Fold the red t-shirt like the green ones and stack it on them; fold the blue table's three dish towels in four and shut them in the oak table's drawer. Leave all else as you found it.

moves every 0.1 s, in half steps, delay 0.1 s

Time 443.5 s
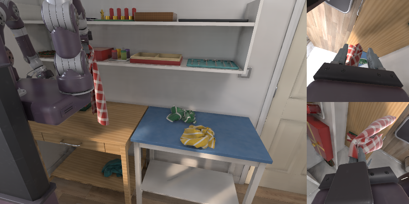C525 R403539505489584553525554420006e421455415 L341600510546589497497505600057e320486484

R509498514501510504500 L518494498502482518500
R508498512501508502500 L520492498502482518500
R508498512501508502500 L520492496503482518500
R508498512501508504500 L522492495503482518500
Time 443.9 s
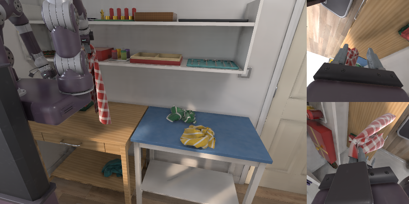C525 R404539509490584554518555418006e421456417 L345599510531595504481503598057e327482480

R508498512501508504500 L522492497505482515500
R508498512501508504500 L522494497507482515500
R508498512501508504500 L522494497507480515500
R507498510501508504500 L524492497509480514500
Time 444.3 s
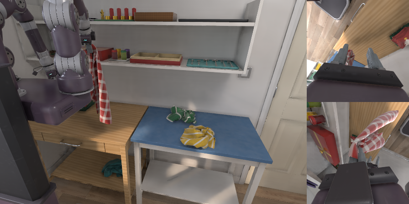C525 R406539512491583555512555418006e420456420 L350597510518598511467495594057e335478477

R507498510501508504500 L524492495511482513500
R507498510501508504500e498494515 L524492495512482511500e519492494
R508498512501508504500 L524492497513484502500
R508498512501508504500 L527490498517488493497
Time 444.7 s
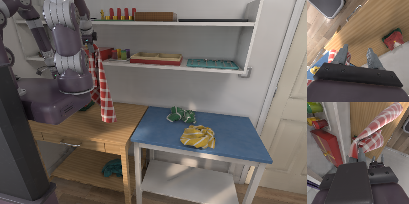C525 R407539515492583555506556417006e420455423 L354596509508598519456486589057e342475476

R507498510501508504500 L525490494519490486497
R506496506503508503500 L522488491517492486497
L513492494510496491500
R502498499500502500500 L503498497503500497497
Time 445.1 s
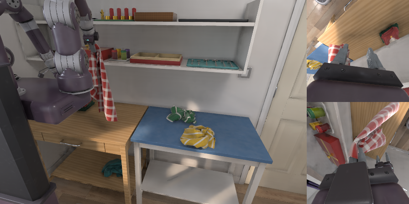C525 R409538517493582557499557418006e420455425 L360594509513593534447478582057e340479461

L500500500500500500497
L500500500
hold
R499498498 L497500497
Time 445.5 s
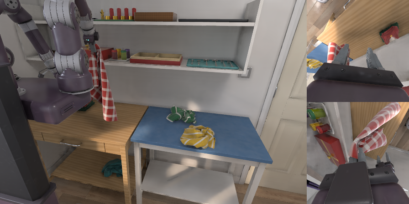C525 R409539518493582556499556417006e420455425 L360594509514593534447478582054e340480459

hold
hold
Re500502500 L499498498501500502500e507492515
Le502496508
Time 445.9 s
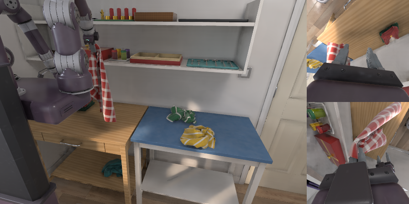C525 R409538518493582556499556417006e420455425 L360594509513593534447478582054e339480459

Le498502501
L500500500e500502500
Le502498506
R503498501501502502500 L508496498505498494500
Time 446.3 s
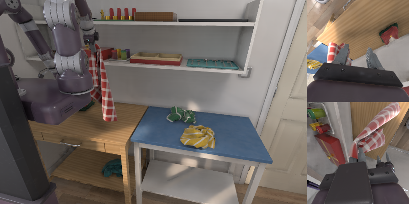C525 R409538518493582556499556417006e420456425 L360595509513593534447477582054e340480460

R506500506501506502500 L520494496511494488500
R509498508501508504500 L527492494516492483500
R509498510501508504500 L531490492515494481500
R510498512501508504500 L534490494514494479500
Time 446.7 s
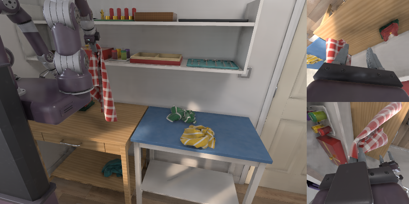C525 R410538519494582557495556418006e420456426 L363594509518589541443475578054e340480458

R510498512501508504500 L532490496514492479500
R510498512501508504500 L534490496514492479500
R509498510501510504500 L534490494512494477497
R509498510501510504500 L533490492512496477500
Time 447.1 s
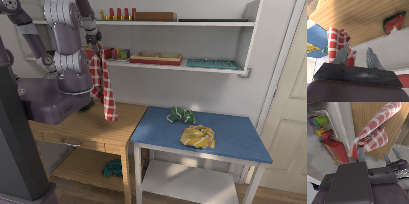C525 R412539523495582557488557418006e420456429 L371591508529580553434477571054e342481457

R509498510503508503500 L534490494511496476500
R509498510503508503500 L534490494511496476500
R511498509501508504500 L536488493511496474500
R508498506501506502500 L525492494507498481500
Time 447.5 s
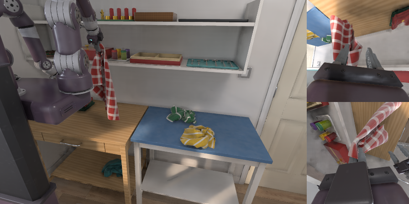C525 R414539525496581559481557420006e420457430 L379589507541569560428483567051e344483456

L511496496503500491500
hold
hold
hold
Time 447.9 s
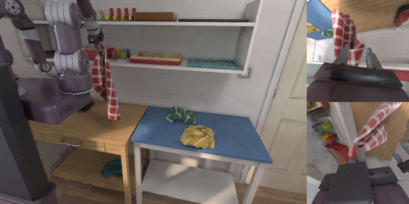C525 R415539526497581559479557421006e420457431 L381589507545564562426487566051e345485456

Re500502500 Le525490532
Re500504500 Le547484565
R502498499501500502500
hold
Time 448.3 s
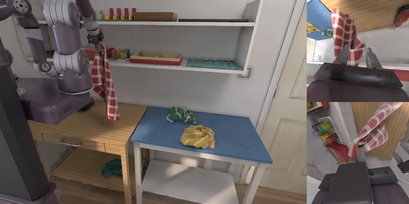C525 R415538526497581559479557421006e420457431 L381589507545565562427487567051e350483463

hold
hold
hold
L499498498
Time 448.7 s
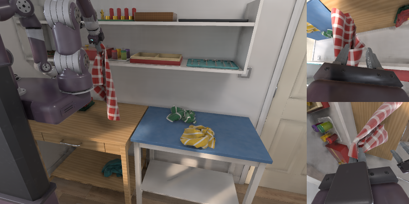C525 R415538526496581559479557421006e421457431 L381589507545564562427487567051e351483465

hold
hold
hold
hold
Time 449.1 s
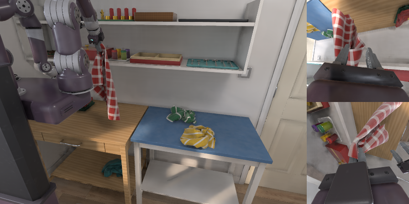C525 R415539526496581559479557421006e421457431 L381589507545564562427487567051e351483465

hold
hold
hold
hold
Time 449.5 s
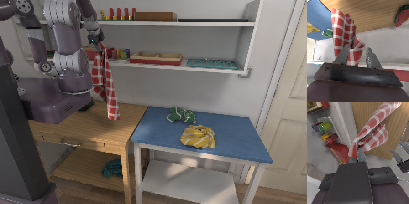C525 R415538526496581559479557421006e421457431 L381589507545564562427487567051e351483465

hold
hold
hold
hold
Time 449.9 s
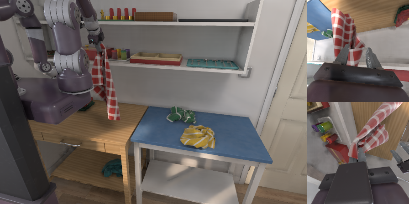C525 R415539526496581559479557421006e421457431 L381589507545564562427487567051e351483465

hold
hold
hold
hold
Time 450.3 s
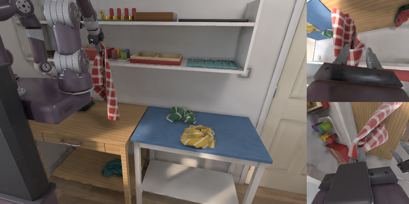C525 R415538526496581559479557421006e421457431 L381589507545564562427487567051e351483465

hold
hold
hold
L499498498
R499496498e499506498 Le496500495
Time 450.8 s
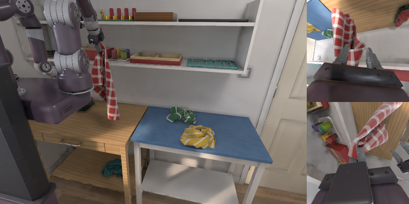C525 R415538526496581559479557421006e421457431 L381589507545564562427487567051e351483465

Re500512494 Le493500490
Re501520489 L499496498e489500485
Re500524487 Le487500479
Re500528487 Le484504476
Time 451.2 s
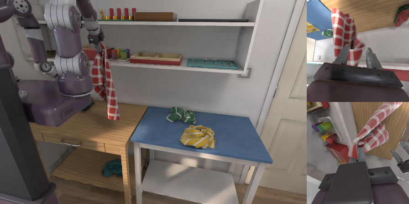C525 R415538526496581559479557421006e421460430 L381588507545564562427487567051e349483463

Re500530487 L500496500e482504474
Re500530487 Le482506474
Re501528489 Le483508474
R499498496e501528489 Le484508476
